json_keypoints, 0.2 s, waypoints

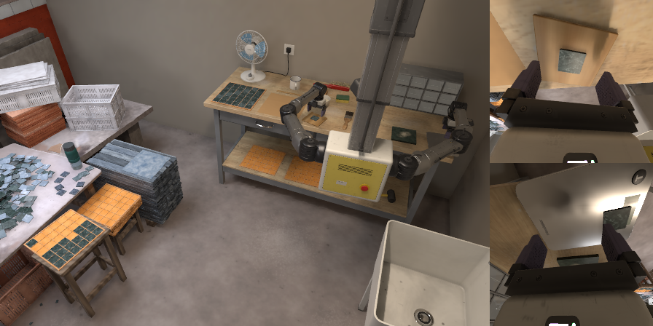R 627 -534 969, 0 0 -100, -100 1 0, 94. L 664 273 945, 0 0 -100, -37 -93 0, 94. Base. Camera -1394 125 2222, 72 23 -65, 30 -95 -1
{"right": {"points": [627.1, -534.0, 1089.3, 684.2, -534.8, 969.4, 570.2, -533.2, 969.3]}, "left": {"points": [663.9, 273.1, 1064.9, 642.5, 220.4, 944.9, 685.1, 326.1, 945.0]}, "base": [0.0, 0.0, 0.000]}

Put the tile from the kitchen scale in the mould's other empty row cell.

{"right": {"points": [614.8, -531.6, 1086.3, 671.9, -531.9, 966.4, 557.9, -531.3, 966.3]}, "base": [0.0, 0.1, 0.000]}
